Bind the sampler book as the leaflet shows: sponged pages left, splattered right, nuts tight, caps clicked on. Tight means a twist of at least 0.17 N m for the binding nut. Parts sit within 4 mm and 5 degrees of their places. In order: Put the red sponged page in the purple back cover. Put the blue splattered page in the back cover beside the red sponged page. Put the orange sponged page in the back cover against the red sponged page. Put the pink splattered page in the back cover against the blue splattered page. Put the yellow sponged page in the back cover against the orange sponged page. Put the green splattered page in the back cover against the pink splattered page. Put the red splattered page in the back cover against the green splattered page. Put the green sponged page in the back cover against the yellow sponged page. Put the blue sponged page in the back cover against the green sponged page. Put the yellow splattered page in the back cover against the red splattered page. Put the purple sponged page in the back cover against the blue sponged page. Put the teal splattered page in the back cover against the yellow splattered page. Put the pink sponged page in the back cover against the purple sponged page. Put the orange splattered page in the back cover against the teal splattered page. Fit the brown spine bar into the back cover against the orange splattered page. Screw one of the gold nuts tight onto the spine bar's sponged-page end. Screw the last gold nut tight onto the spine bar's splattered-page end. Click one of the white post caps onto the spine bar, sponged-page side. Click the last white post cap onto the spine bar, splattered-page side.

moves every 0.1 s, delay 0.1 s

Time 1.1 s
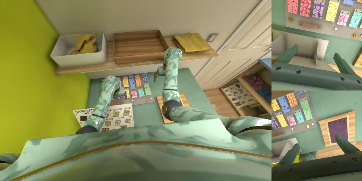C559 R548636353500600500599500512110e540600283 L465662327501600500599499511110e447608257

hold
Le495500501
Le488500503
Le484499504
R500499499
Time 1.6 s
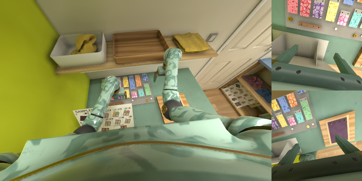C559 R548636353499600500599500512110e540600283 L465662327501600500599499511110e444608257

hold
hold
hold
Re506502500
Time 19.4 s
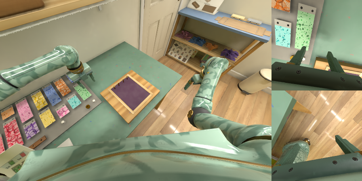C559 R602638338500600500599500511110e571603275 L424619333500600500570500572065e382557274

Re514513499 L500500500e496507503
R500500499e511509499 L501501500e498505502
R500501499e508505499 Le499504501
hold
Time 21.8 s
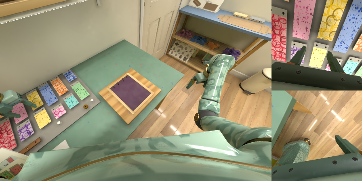C559 R602633336499600500599501511110e577604273 L354618287501600500569500572065e360536221

L455502471
L457502472
L459501474
L464501477
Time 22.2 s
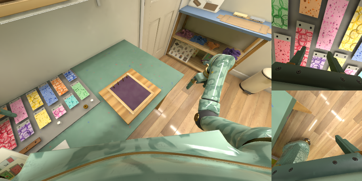C559 R602633336499600500599501511110e578604273 L335619275501600500569499572065e361532215

L474501483
L485500490
L494500495
L498500498
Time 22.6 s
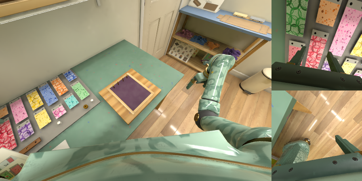C559 R602633336499600500599500511110e578604273 L325619269501600500569499572065e361532215

hold
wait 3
L501499500
L501499501
hold
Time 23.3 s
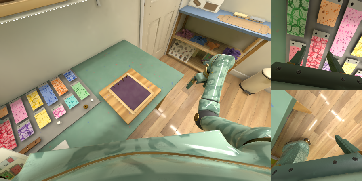C559 R602633336500600500599500511110e577604273 L325619269501600500569500572065e361532215

hold
hold
L500504500
L501508500
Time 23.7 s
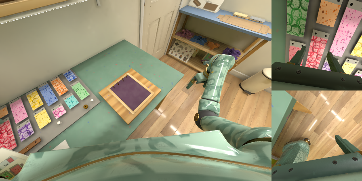C559 R602633336500600500599500511110e577604273 L325619269501600500569500572065e361532215

L501511501
L501511501500501500500
L500512501
L500512501
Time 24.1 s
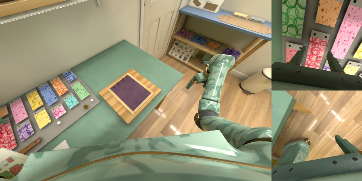C559 R602633336499600500599500511110e577604273 L325624269501600500570500572065e361534216

L501511501
L500509500
L500507500
L500506500
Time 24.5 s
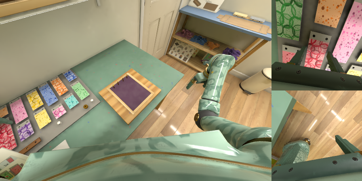C559 R602633336499600500599500511110e577604273 L325629270501600500570500572065e361536219

L500504500
hold
hold
hold
L500499500500500500460
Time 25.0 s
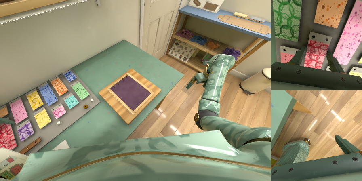C559 R602633336500600500599500511110e577604273 L325631270501600500570500572065e361537219

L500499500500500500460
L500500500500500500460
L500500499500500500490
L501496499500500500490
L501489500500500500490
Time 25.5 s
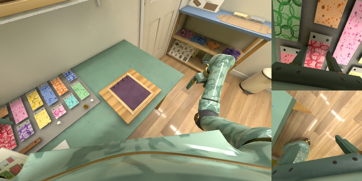C559 R602633336500600500599500511110e577604273 L325630270501600500570500572057e361537219

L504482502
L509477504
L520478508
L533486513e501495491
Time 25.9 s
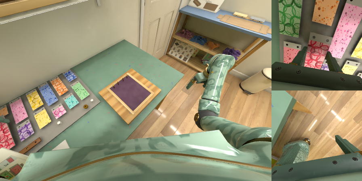C559 R602633336500600500599500511110e577604273 L328622271500600500570500572058e361534217

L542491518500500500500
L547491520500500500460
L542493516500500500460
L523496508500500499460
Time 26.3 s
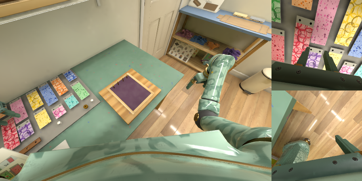C559 R602633336499600500599500511110e577604273 L346618279499600500570501572027e361532214

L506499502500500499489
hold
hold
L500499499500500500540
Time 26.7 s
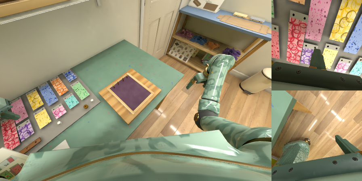C559 R602633336500600500599500511110e577604273 L350617280500600500570500572000e361532215

L495500498500500500540
L488501496500501500540
L478502492500502500529
L468503488500502500500
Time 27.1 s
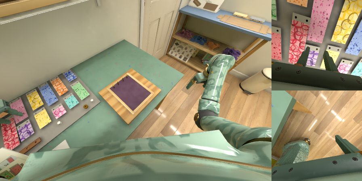C559 R602633336499600500599500511110e577604273 L346618279500600500570500571057e361532215

L464503487500502500500
L465503488500502500500
L474502491500502500500
L484502494
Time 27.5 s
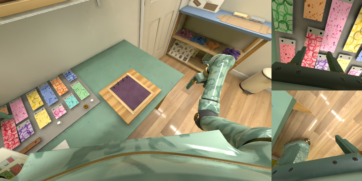C559 R602633336499600500599500511110e577604273 L331619274501600500572500569063e361532215

L493501497
hold
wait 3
L500499499
hold
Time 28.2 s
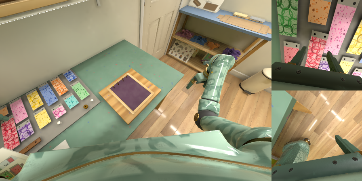C559 R602633336500600500599500511110e577604273 L328620273500600500573500568063e361533216

L500500499
hold
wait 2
L500503500501500500507
L499508499502500499500
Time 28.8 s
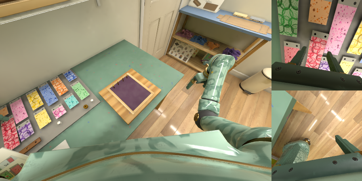C559 R602633336500600500599500511110e577604273 L328620273500600500573500568063e361533216

L499511499502500498500
L500511499502500497500
L500511499503500498500
L500511499503500498500
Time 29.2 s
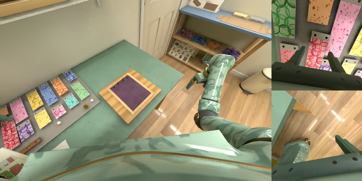C559 R602633336499600500599500511110e577604273 L328624272503600502573496568070e361534217

L500509500
L500507500
L500506500
L500505500
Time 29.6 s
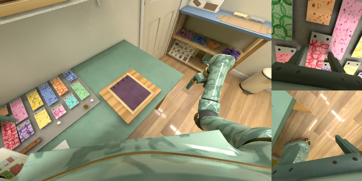C559 R602633336500600500599500511110e577604273 L328629272505600505573493568070e361536218

hold
hold
hold
L501500499
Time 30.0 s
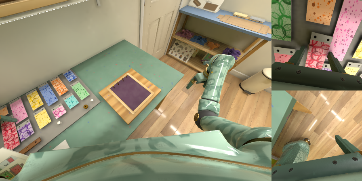C559 R602633336500600500599500511110e577604273 L328630272505600505573493568070e361536219

hold
hold
L500500500
hold
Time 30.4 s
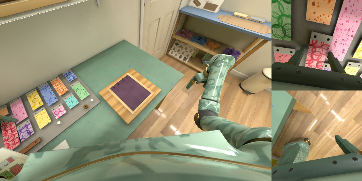C559 R602633336500600500599500511110e577604273 L328630272505600505573493568070e361536219

hold
hold
hold
L500500500500500500460
L500500500500500500460
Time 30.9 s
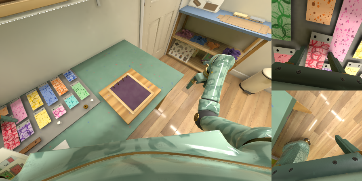C559 R602633336500600500599500511110e577604273 L328630272505600505573493568070e361536219

L500499500500500500460
L501499500500500500490
L501497500500500500490
L501491500500500500490
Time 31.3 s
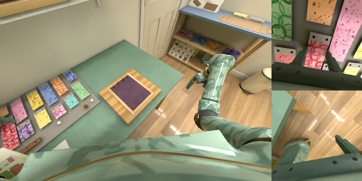C559 R602633336500600500599500511110e577604273 L328630272505600505573493568057e361537219

L503483502
L507477505
L515478511499500501500
L526484519498500502500
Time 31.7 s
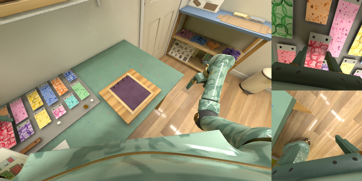C559 R602633336500600500599500511110e577604273 L330624273505600505573493568057e361534216

L535490525497500502500
L542492529497500502500
L544492529498499502500
L546491529499499501500
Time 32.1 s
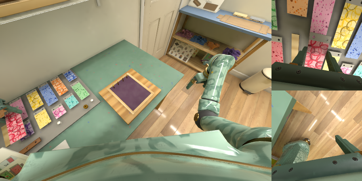C559 R602633336500600500599500511110e577604273 L342619282502600501573498569057e361534218

L548491528
L549492525
L550493523
L551495521500499499500
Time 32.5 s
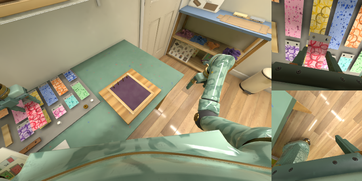C559 R602633336500600500599500511110e577604273 L365614296500600500572500569057e360539225

L552496520e503512527
L553498517500499500500
L554498515
L554500511
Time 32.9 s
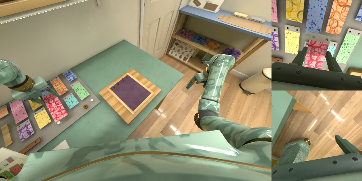C559 R602633336500600500599500512110e577604273 L388612304500600500571500570057e362545237

L554500509
L555500507500499499500
L556500505
L555500502
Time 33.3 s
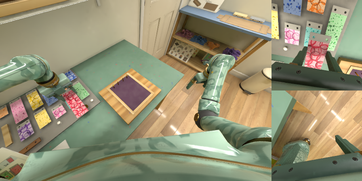C559 R602633336500600500599500511110e577604273 L412613308500600500571500571057e367551252

L555501500
L555501498500499500500
L554501497
L551501496
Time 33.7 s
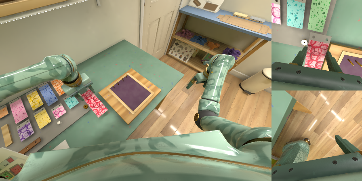C559 R602633336500600500599500511110e577604273 L436613309499600500570501571057e376556268

L543501496
L529501496
L516501498
L507500499
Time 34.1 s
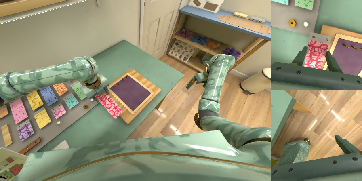C559 R602633336500600500599500511110e577604273 L454614307499600500570501571057e387558280

hold
hold
L504500504
L510500510
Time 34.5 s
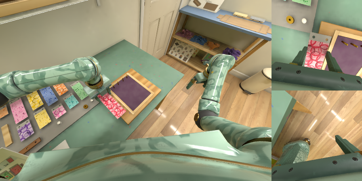C559 R602633336500600500599500511110e577604273 L456614307500600500570500571057e388558281

L520500519
L529501526
L532501530e535506520
L531501529
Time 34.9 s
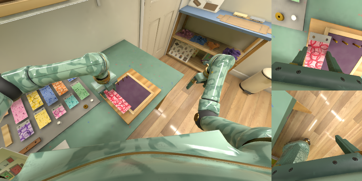C559 R602633336500600500599500511110e577604273 L464614315499600499570501571057e397559288

L524501521
L515500513
L506499506
L502499502501500499500
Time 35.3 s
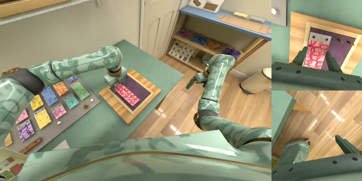C559 R602633336499600500599501511110e577604273 L475615324499600499570501571057e409560293

hold
hold
hold
L499500499501500500500
L499500499501500499500
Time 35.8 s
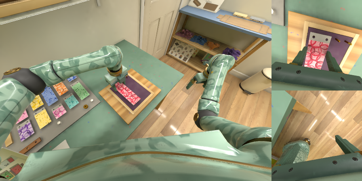C559 R602633336499600500599501511110e577604273 L475615325500600500570500571057e409561293

L500500499501500499500
L501500500501500499500
L500500500502500498500
L500500500502500498500
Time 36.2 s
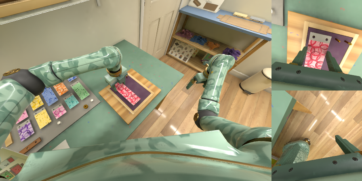C559 R602633336499600500599501511110e577604273 L475615325501600502570498571057e409561293

L500500500502500499500
L500500500502500499500
L500500500502500498500
L500503499
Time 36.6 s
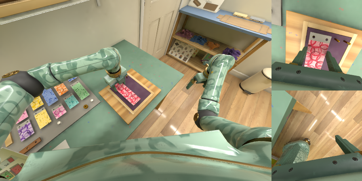C559 R602633336499600500599501511110e577604273 L475615325504600505570494571057e407562292

L500506499
L500507499
L500508500
L500510500
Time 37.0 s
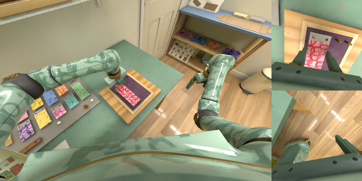C559 R602633336499600500599501511110e577604273 L475618325505600506570492571057e407564291

L500512499
L500511499
L500509500
L500505500
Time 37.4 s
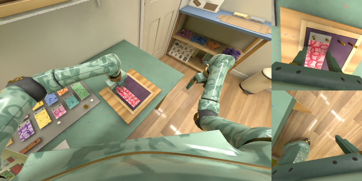C559 R602633336499600500599500511110e577604273 L475622325505600506570493571057e407567290

hold
hold
L500500499500500500510
L500500499500500500508
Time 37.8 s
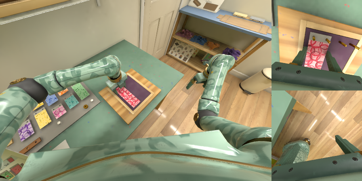C559 R602633336499600500599500511110e577604273 L475624325505600506570492571057e407568289

hold
L499499499
L499498500
L499493500
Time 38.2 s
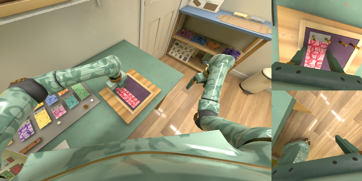C559 R602633336499600500599501511110e577604273 L475624325505600506570492571065e407568289

L499486499
L495479499
L489476500499500501500
L478482500498500502500e485489497
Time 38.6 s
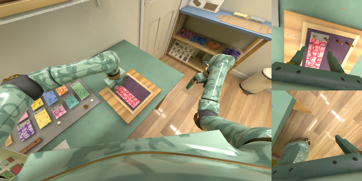C559 R602633336499600500599501511110e577604273 L474617325505600506570492571065e406565290

L467492500497500502500
L456498500496500503500
L449499501496500503500
L447499501
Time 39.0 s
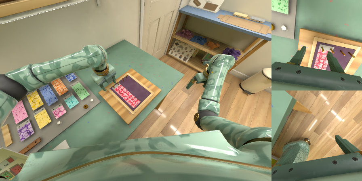C559 R602633336499600500599501511110e577604273 L458614325501600501570498571065e397560287

L447499502499500501500
L447500502
L448502502e476500474
L447504501e479501474
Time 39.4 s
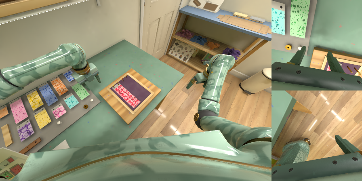C559 R602633336499600500599501511110e577604273 L434614327501600500570500571065e384558277

L447505501
L448507502
L449509502
L449509502
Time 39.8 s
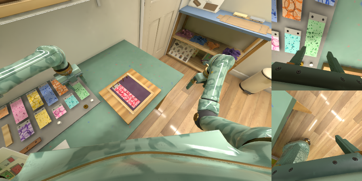C559 R602633336499600500599501511110e577604273 L414617328500600500570500571065e375558266

L448508502
L448507501
L447505501
L448504502
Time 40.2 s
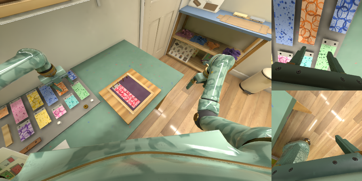C559 R602633336499600500599501511110e577604273 L388621329501600500570500571065e371557259

L448504502
L447503502
L448503502
L453502502
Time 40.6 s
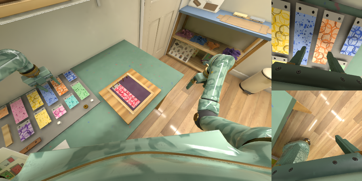C559 R602633336499600500599501511110e577604273 L365623330501600500570500571065e371557258

L458502502
L470501502
L482501501
L493500501
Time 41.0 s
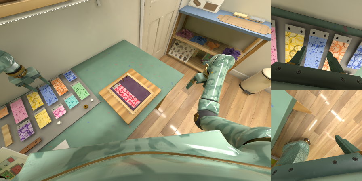C559 R602633336500600500599500511110e577604273 L350624330501600500570499571065e373557263

hold
L500499500
hold
L500500500
L501503500
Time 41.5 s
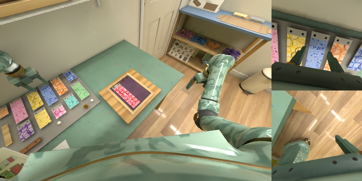C559 R602633336500600500599500511110e577604273 L348624330500600500570500571065e374557264

L501506500
L501508500
L502508500
L501508500
